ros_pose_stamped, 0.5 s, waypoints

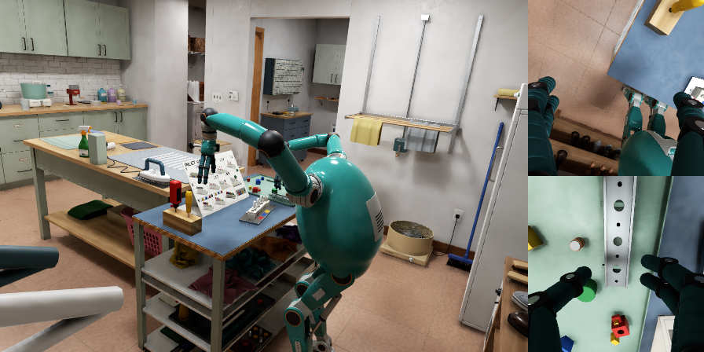R 421 -329 907, 0 0 -100, 1 100 0, 55, tips 0 -36 146, 12 36 147, -12 35 146. L 398 427 1156, 0 0 -100, 35 -94 0, 126, tips 0 75 145, 12 -74 147, -12 -74 147. Base. Camera -451 1550 1597, 45 -84 -29, -87 -49 7
right_pose: {position: {x: 0.4212, y: -0.3291, z: 0.9071}, orientation: {x: -0.005, y: -1.000, z: 0.000, w: 0.002}}
right_gripper: {position: 0.0548}
right_thumb: {thumb_x: 0.0000, thumb_y: -0.0365, thumb_z: 0.1456}
right_index: {index_x: 0.0115, index_y: 0.0356, index_z: 0.1466}
right_middle: {middle_x: -0.0115, middle_y: 0.0354, middle_z: 0.1465}
left_pose: {position: {x: 0.3977, y: 0.4266, z: 1.1557}, orientation: {x: 0.984, y: 0.176, z: 0.000, w: 0.002}}
left_gripper: {position: 0.1261}
left_thumb: {thumb_x: 0.0000, thumb_y: 0.0751, thumb_z: 0.1454}
left_index: {index_x: 0.0115, index_y: -0.0741, index_z: 0.1465}
left_middle: {middle_x: -0.0115, middle_y: -0.0741, middle_z: 0.1465}
base: {forward: 0.0000, left: 0.0000, turn_left: 0.000}

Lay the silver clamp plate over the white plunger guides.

right_pose: {position: {x: 0.4212, y: -0.3302, z: 0.9065}, orientation: {x: -0.005, y: -1.000, z: 0.000, w: 0.003}}
right_gripper: {position: 0.0556}
right_thumb: {thumb_x: 0.0000, thumb_y: -0.0372, thumb_z: 0.1455}
right_index: {index_x: 0.0115, index_y: 0.0361, index_z: 0.1465}
right_middle: {middle_x: -0.0115, middle_y: 0.0360, middle_z: 0.1465}
left_pose: {position: {x: 0.3978, y: 0.4254, z: 1.1562}, orientation: {x: 0.984, y: 0.176, z: 0.001, w: 0.003}}
base: {forward: 0.0073, left: 0.0352, turn_left: -0.087}
